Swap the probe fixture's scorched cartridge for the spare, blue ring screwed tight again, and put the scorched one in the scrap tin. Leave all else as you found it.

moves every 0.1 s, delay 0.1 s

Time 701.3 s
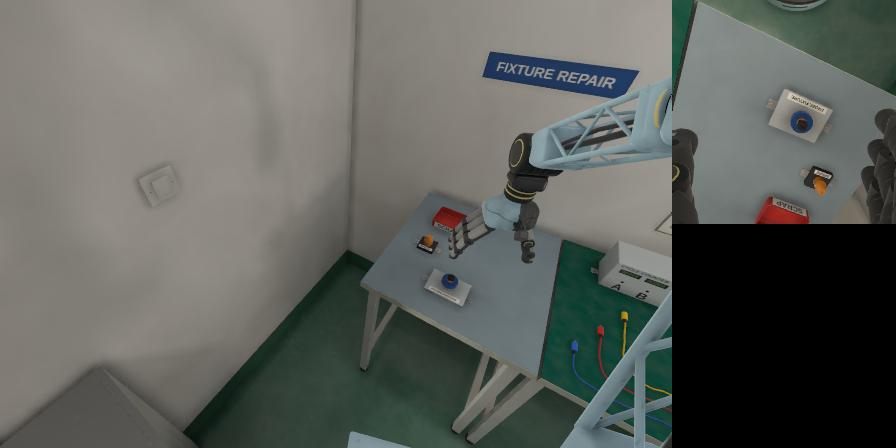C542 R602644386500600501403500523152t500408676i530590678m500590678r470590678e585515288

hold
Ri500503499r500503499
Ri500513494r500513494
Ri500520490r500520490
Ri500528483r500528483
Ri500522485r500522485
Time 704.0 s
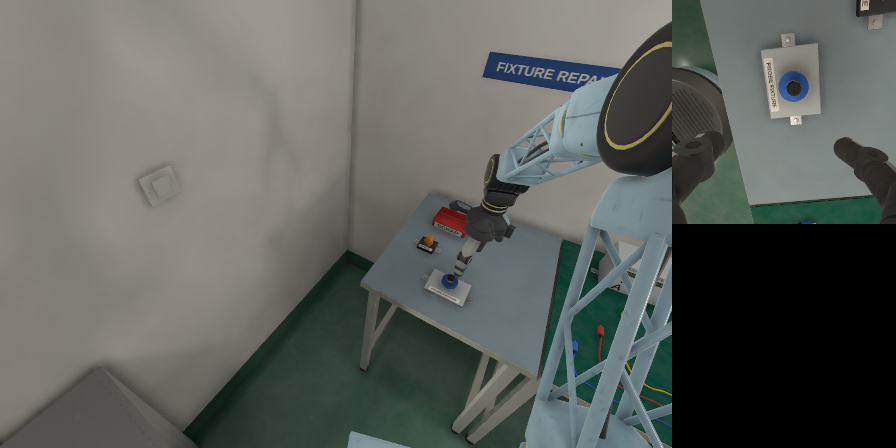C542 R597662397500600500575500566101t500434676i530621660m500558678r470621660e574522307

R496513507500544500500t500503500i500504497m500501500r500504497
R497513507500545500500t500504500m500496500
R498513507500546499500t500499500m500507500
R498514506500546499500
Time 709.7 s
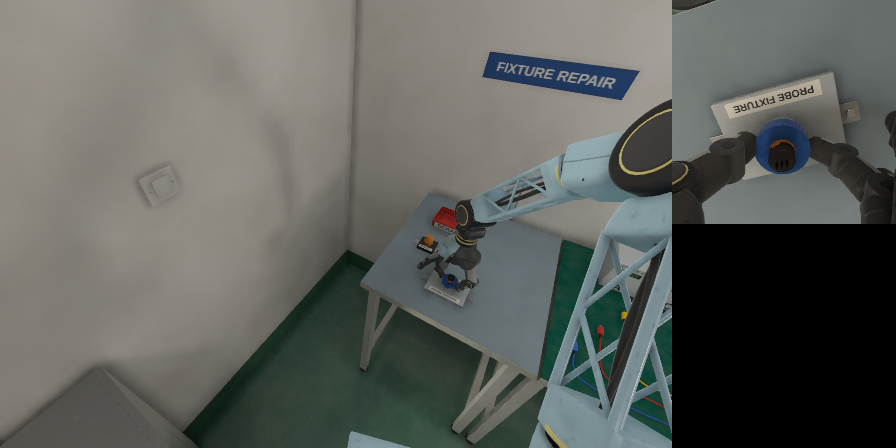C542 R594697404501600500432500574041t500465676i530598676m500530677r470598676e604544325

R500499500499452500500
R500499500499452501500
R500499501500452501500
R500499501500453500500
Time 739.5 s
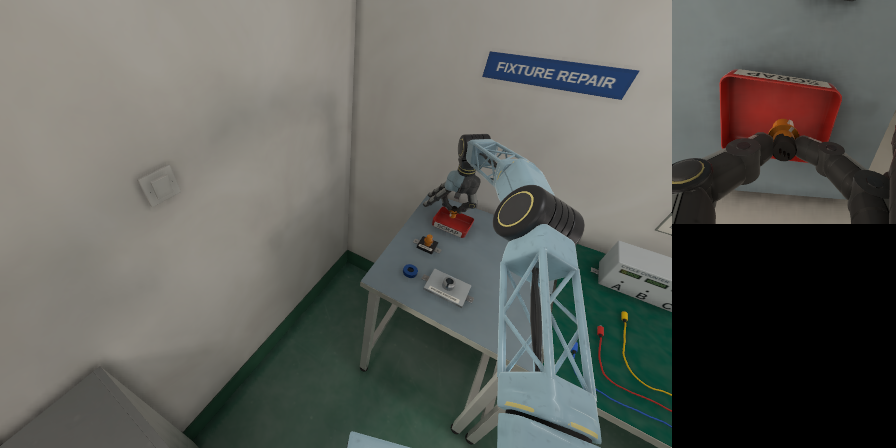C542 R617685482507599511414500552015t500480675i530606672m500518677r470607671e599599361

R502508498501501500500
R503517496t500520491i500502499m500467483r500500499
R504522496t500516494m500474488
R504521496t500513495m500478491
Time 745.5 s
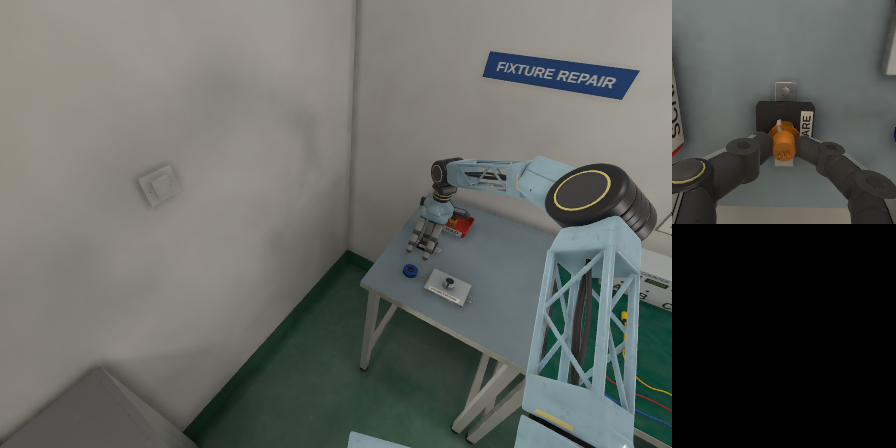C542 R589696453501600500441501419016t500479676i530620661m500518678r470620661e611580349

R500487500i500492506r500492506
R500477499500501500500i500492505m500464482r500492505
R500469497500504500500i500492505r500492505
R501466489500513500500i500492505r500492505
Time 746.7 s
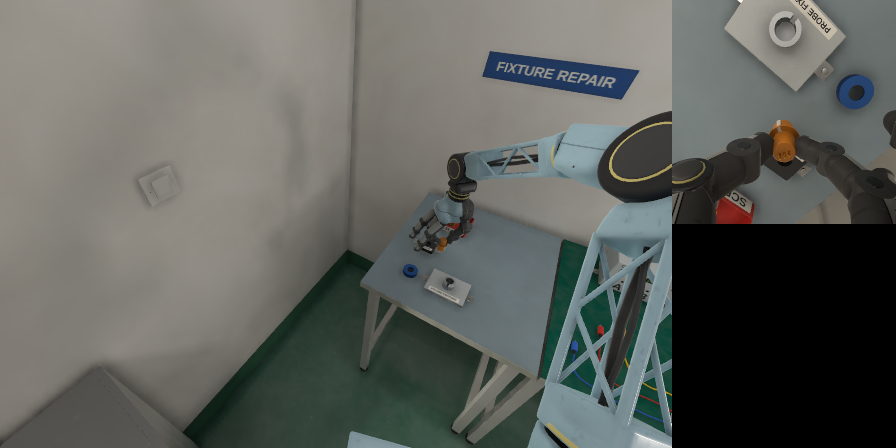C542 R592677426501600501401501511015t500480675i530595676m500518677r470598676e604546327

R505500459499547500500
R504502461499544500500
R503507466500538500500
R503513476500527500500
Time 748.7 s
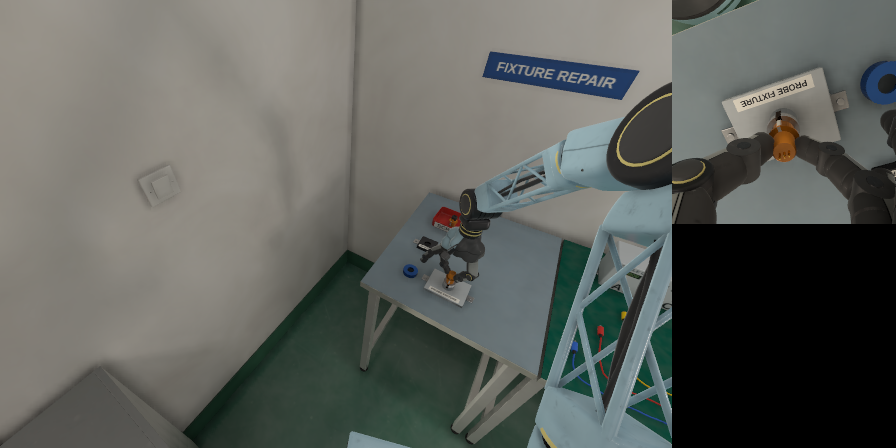C542 R594689404500600500444500583015t500480675i530595677m500518677r470598676e597538322

R500505500
R500505500
R500505499
R500505500
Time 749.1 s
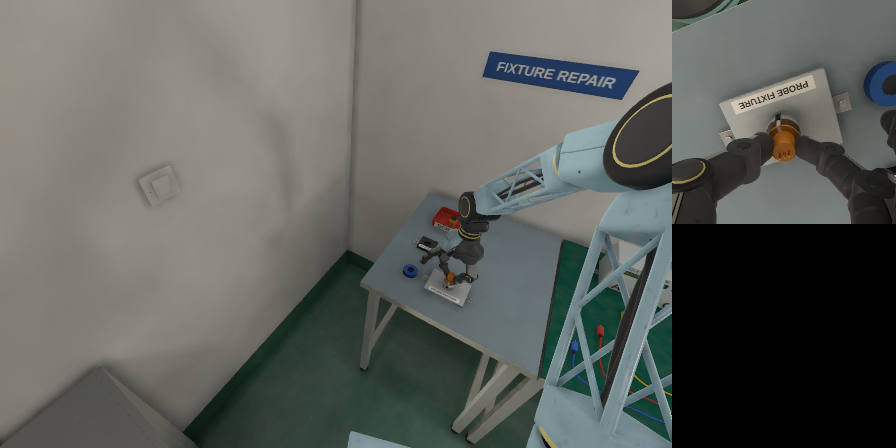C542 R594691404500600500444500583015t500480675i530595677m500518677r470598676e597539323

R500505500
R500506500
R500507500
R500507500
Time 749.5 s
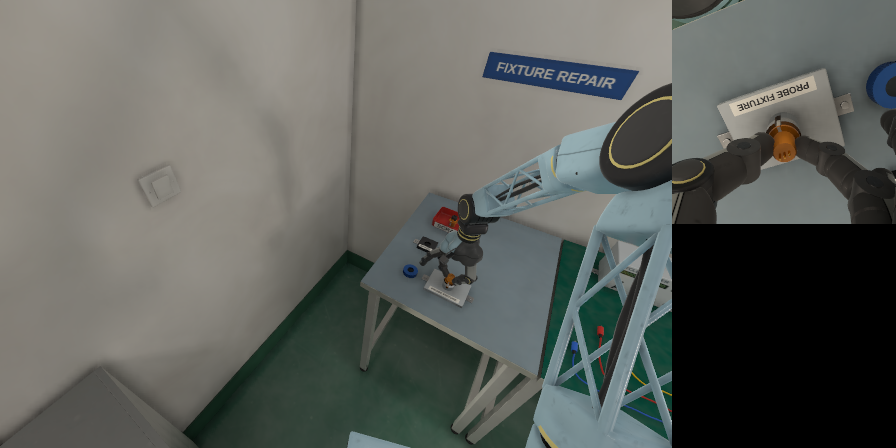C542 R594693404500600500444500583015t500480675i530595677m500518677r470598676e597540324

R500508499
R500509499
R500511500
R500513500
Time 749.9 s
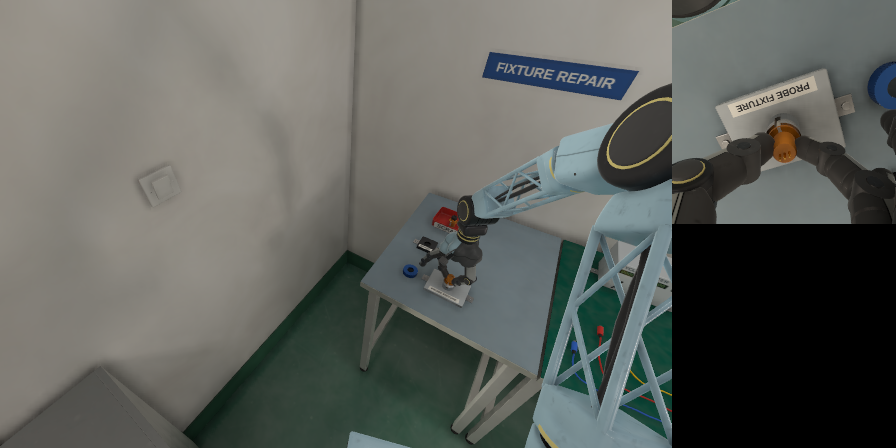C542 R594694404500600501444500583015t500480675i530595677m500518677r470598676e597541325

R500500500
R500500500
hold
hold
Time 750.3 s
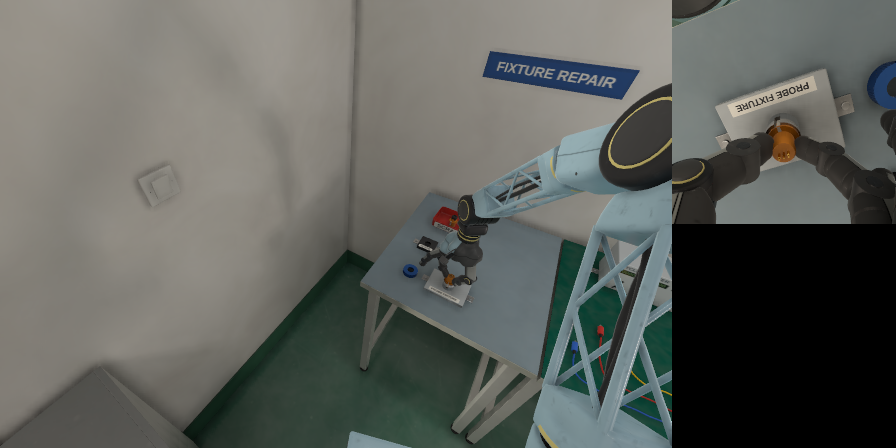C542 R594694404500600500444500583015t500480675i530595677m500518677r470598676e597540325

hold
hold
R500500500
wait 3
Rt500518493m500472488
R500501499t500506498m500490497
R500501499500499499500t500499500m500500501
Rm500501500
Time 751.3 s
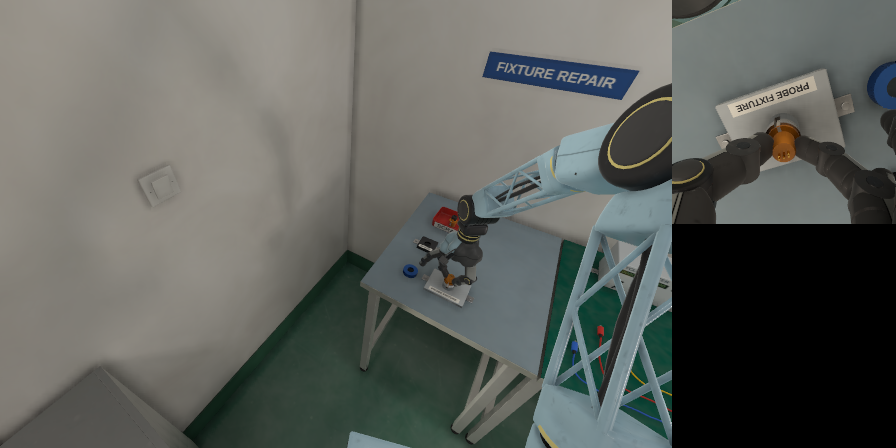C542 R594694404500600500444500583016t500479675i530595677m500518677r470598676e597540324

R500502500499499500500t500499500
Rm500500499
R500500500500499500500t500497499m500502499
Rt500492500i500510495m500507500r500509495
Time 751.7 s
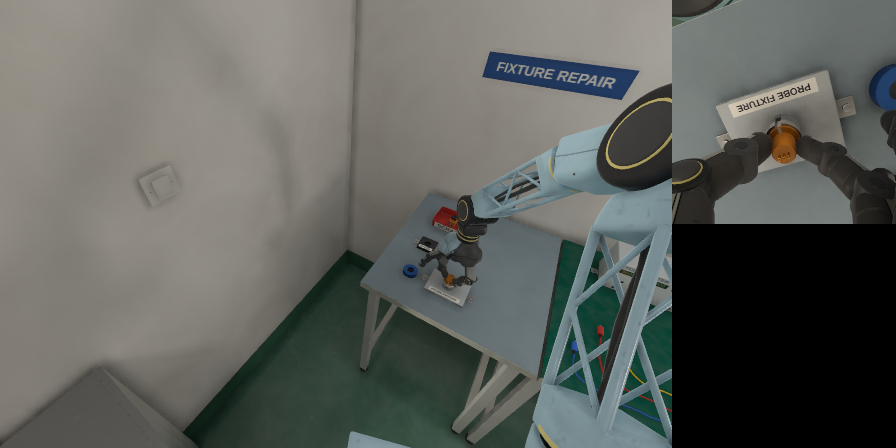C542 R594694404500600500443500582020t500478675i530595677m500521678r470598676e597541325

R500494500500501500500t500487500i500517491m500512500r500515491
R501488500500502500500t500487501i500523486m500512501r500519487
R500478501500500500500t500488500i500519487m500512500r500517488
R497472502500495500500t500488500m500511500r500512490
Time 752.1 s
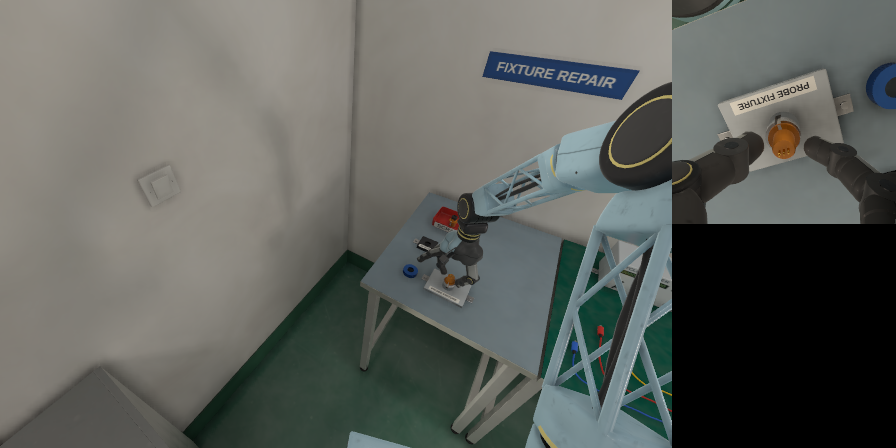C542 R594690404501600500444500583043t500466676i530614666m500532678r470614666e596538322

R491476506500482500500t500488500i500507494m500512500r500507494
R484486509500469500500t500488500i500504496m500512500r500503497
R480496512499459500500t500487500i500503497m500512500r500503497
R477500514499453500500t500489500i500503497m500510500r500503497
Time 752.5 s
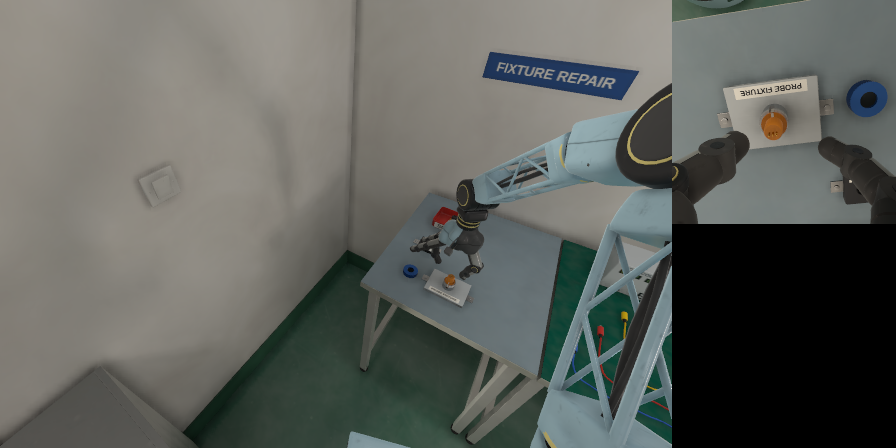C542 R590682406501600501425500566067t500454676i530622659m500544678r470620661e597536320

R476502515500451501500i500505496r500503497
R477503515500451501500r500503497
R477503515500452501500i500503497r500506494
R475503515500452501500
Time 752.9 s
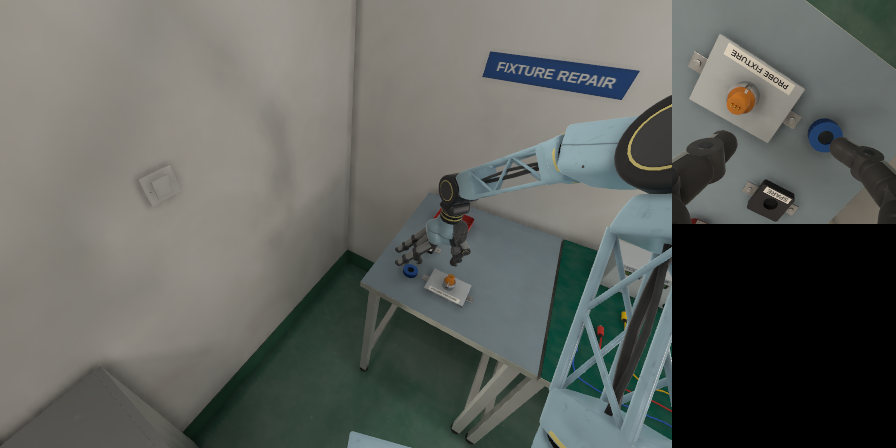C542 R580682412501600500400501499086t500444676i530624657m500554678r470618663e602542324

R476504514500452500500
R478509513500454500500e513524516
R482520512500463501500
R488530508500473501500
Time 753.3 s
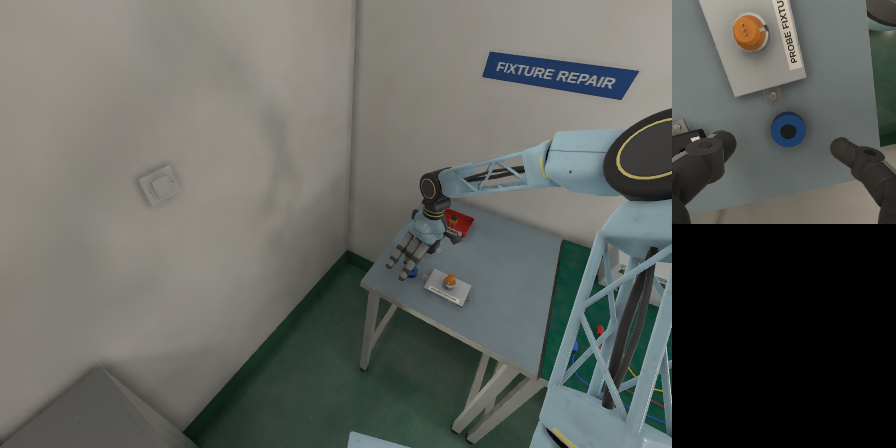C542 R569686419501600499431500428087t500444676i530625656m500554678r470619662e609554332

R492529504501485500500
R496522501501495500500
R500511499
R501504500
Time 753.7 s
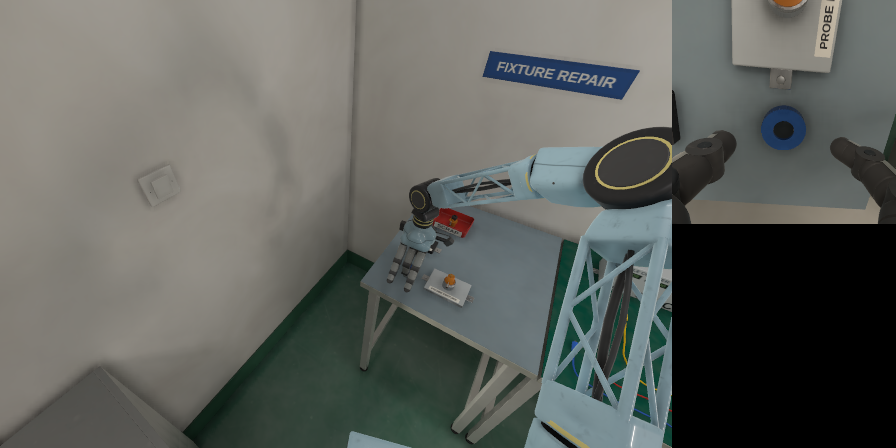C542 R566697421500600499446500416087t500444676i530625656m500554678r470619662e609560337

hold
hold
R501506500t500504500m500496500
R501512500t500507500m500493500
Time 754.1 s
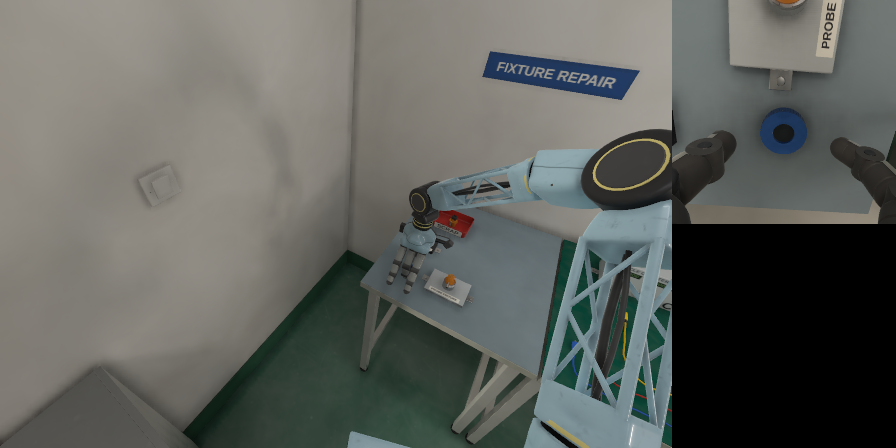C542 R566697421500600500446500416087t500444676i530625656m500554678r470619662e609560337

R500515500t500511500m500490500
R500514500t500512500m500489500
R500510500t500512500m500488500
R500506500t500512500m500488500
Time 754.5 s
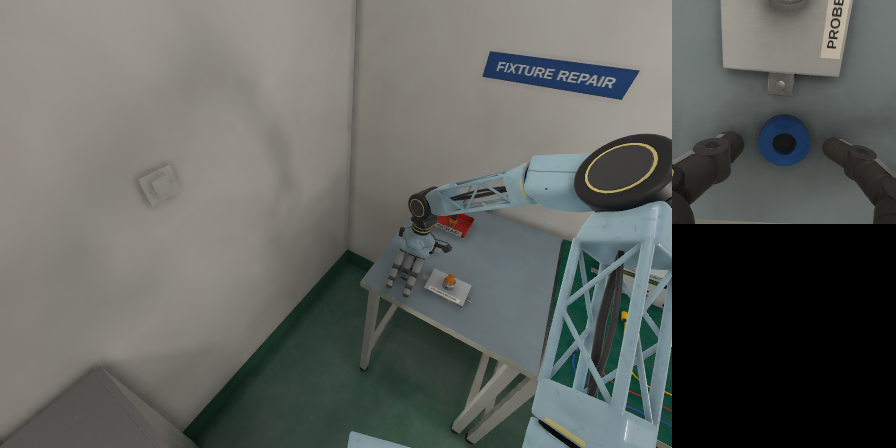C542 R567703421500600500446500416069t500453676i530625656m500545678r470619662e609563340

Rt500512500m500488500
Rt500512500m500489500
Rt500503499i500499501m500496499r500505495
Rt500506498i500494506m500488497r500502498
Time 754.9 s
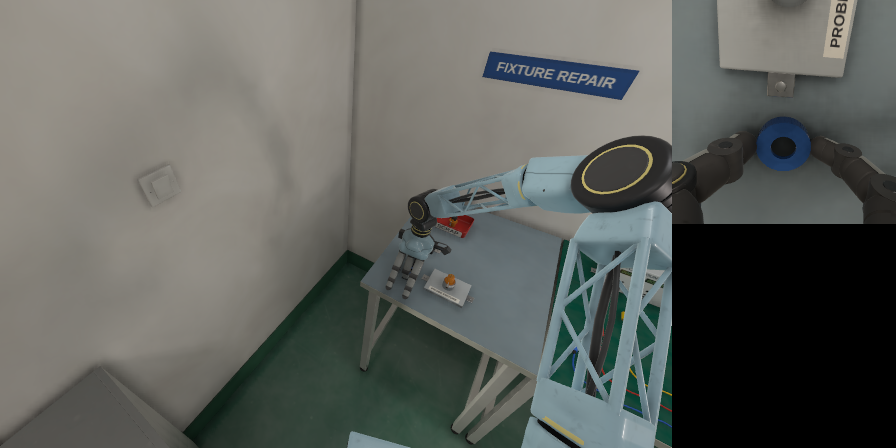C542 R566704421500600500446500416045t500465676i530625656m500533678r470619662e609564340

Rt500510497i500493506m500481494r500498501
R500500500t500512497i500493506m500481494r500495504
R500493500t500513497i500492506m500481495r500495504
R501482500i500492506r500497502
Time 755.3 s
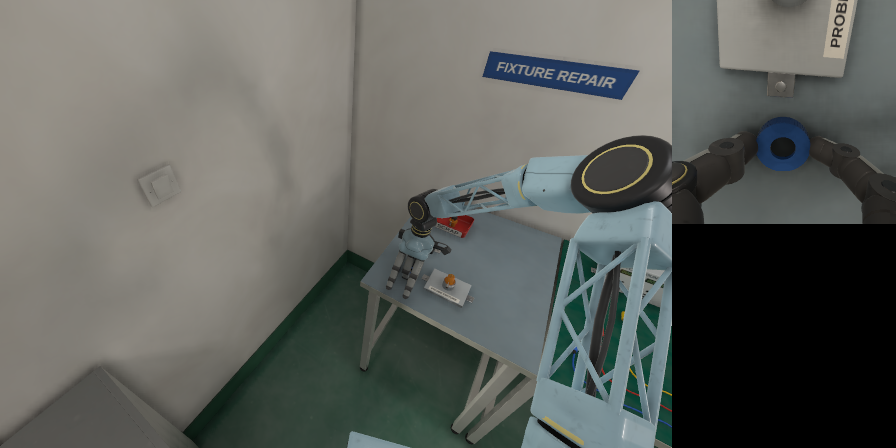C542 R566704421500600500446500416043t500465675i530619662m500531677r470613667e609564340

R501466499i500492506r500497502
R503455498500497500500i500492505
R512454493500490500500i500492505r500497502
R523461486500481500500
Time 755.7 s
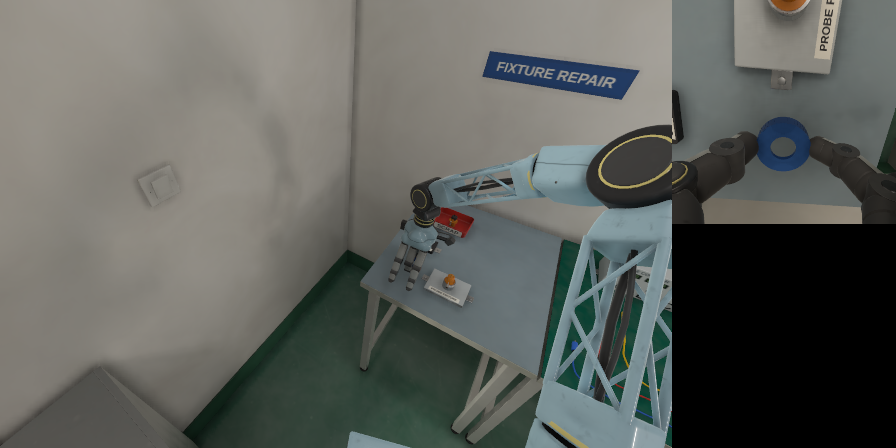C542 R568689420501600500449501414043t500465675i530608670m500531678r470609670e610554331

R536476478499471501500i500493504e534491468
R544490473499465501500e542500467
R545501473499465501500e540505469
R539506475500468500500i500497501e534507474
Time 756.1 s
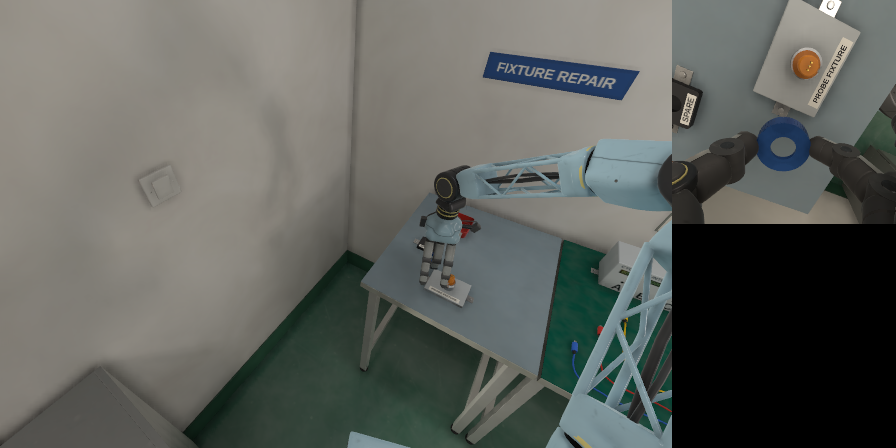C542 R581680412500600500484500401043t500465675i530601674m500531678r470607671e622552321

R527511483500477500500
R516514490499487500500i500497501
R506511496499495500500i500496501
R501504499
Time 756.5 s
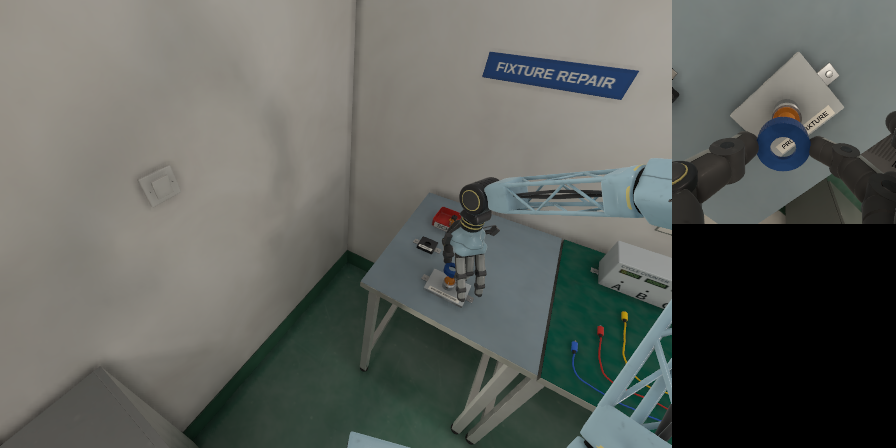C542 R594685404500600500521500402043t500465675i530597675m500531678r470607671e633556313

hold
hold
R500504500
R501509500501500499500
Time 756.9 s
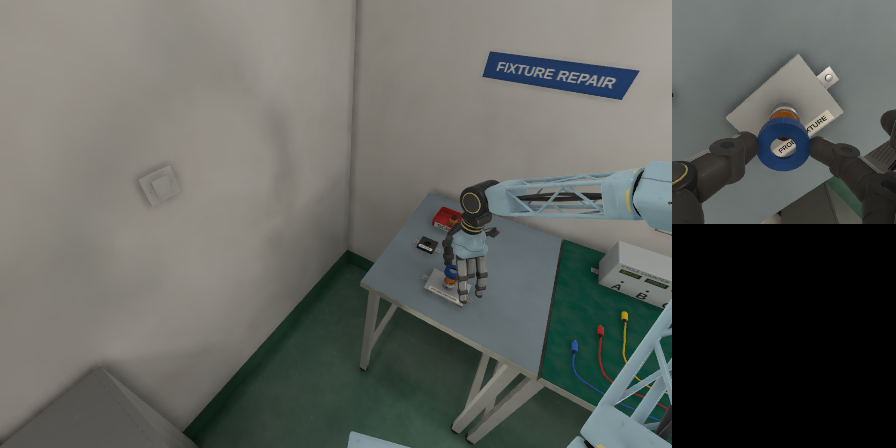C542 R594685404500600500521500402043t500465675i530594676m500531678r470607671e633556313

R501511500
R500511500
R500511500
R500511500
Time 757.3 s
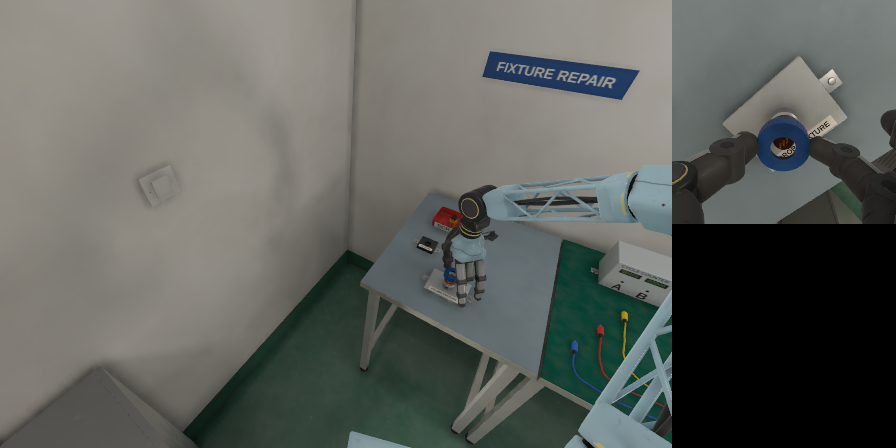C542 R595689404501600501521500402043t500465675i530594676m500531678r470607671e633557315

R500510500
R500509500
R500507500
R500505500500501500500
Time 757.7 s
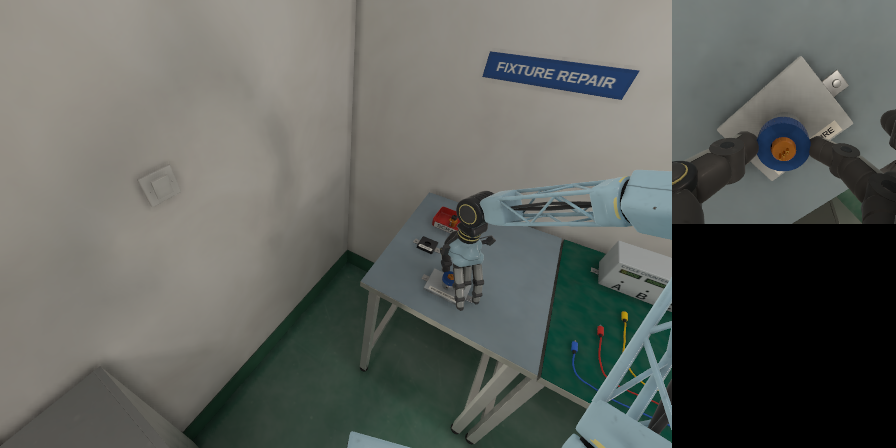C542 R595694404501600500521500402043t500465675i530594676m500531678r470607671e634560317

R500503499500506500500
R500503499500513500500
R500503500500524500500
R500502501500534500500
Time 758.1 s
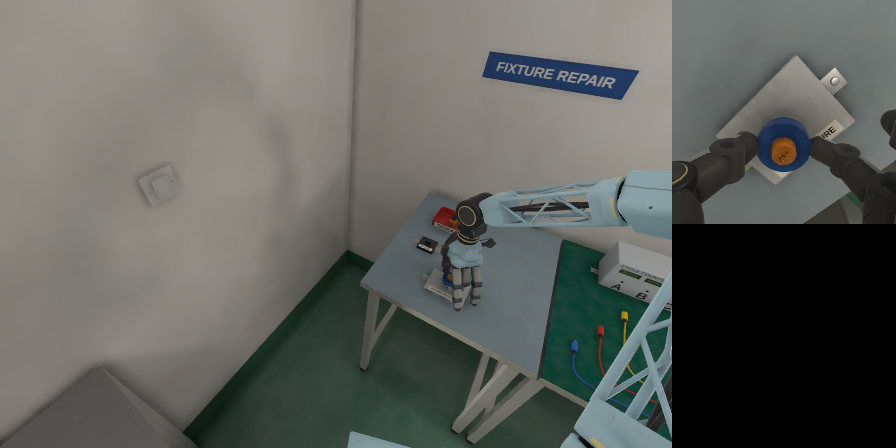C542 R595695404501600500507500400043t500466675i530594676m500532678r470607671e631558318

R499501500500541500500
R499501500500545500500e482488504
R500501500500547500500
R500501500500548500500
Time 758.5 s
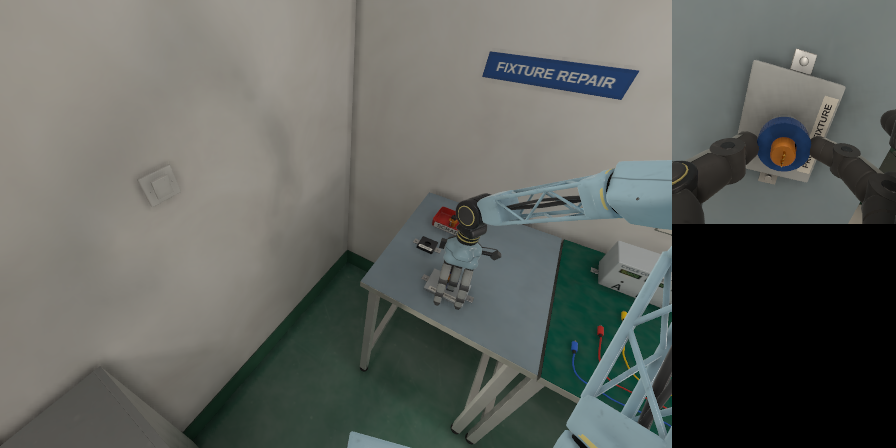C542 R595695404501600500455501411043t500466675i530594676m500532678r470607671e625553319

R500501500500548500500
R500501500500548500500
R500501500500548500500
R500501500500549500500
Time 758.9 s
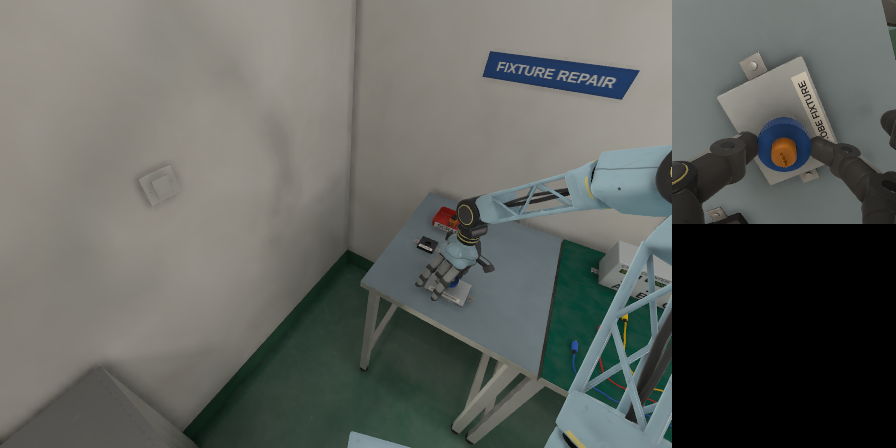C542 R595695404500600500405501470043t500466675i530594676m500532678r470607671e613546322

R500501500500550500500
R500501500500551500500
R500501500500551500500
R500501500500550500500e478494507
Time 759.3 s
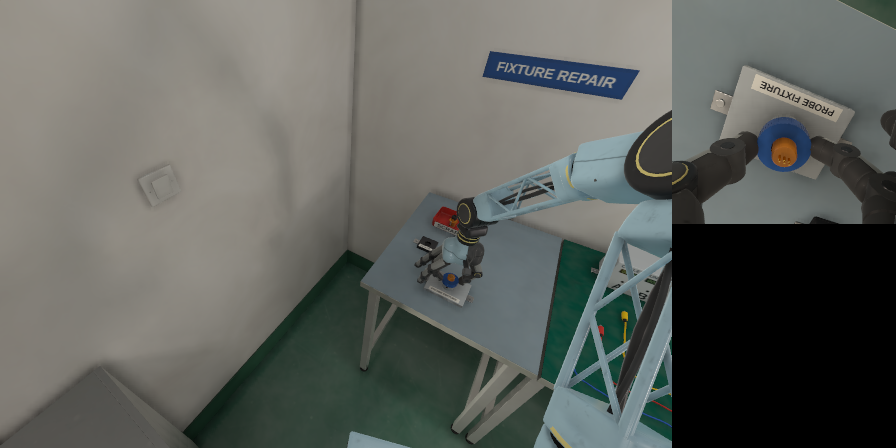C542 R595695404500600501406500535043t500466675i530594676m500532678r470607671e605543324

R500502500500550499500
R501501500500551499500
R501501500500552500500
R501501500500552500500
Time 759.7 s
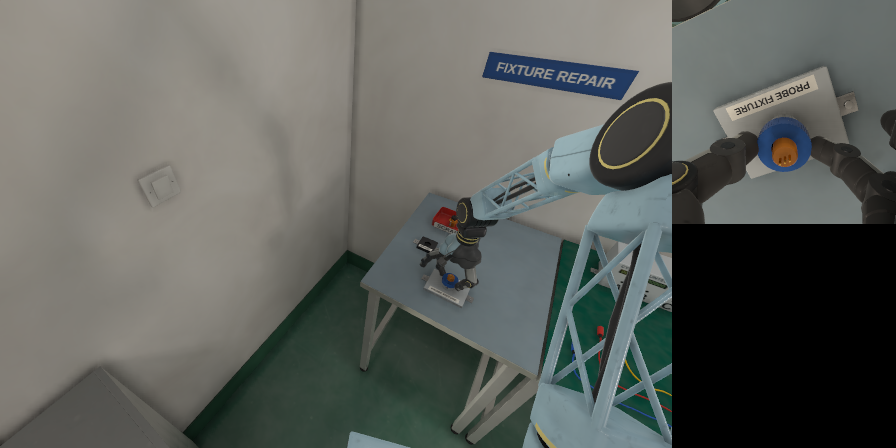C542 R595696404501600500456500590043t500466675i530594676m500532678r470607671e594541326

R501501500500552500500
R501502499500553499500
R501501499500553499500
R501501499500552499500
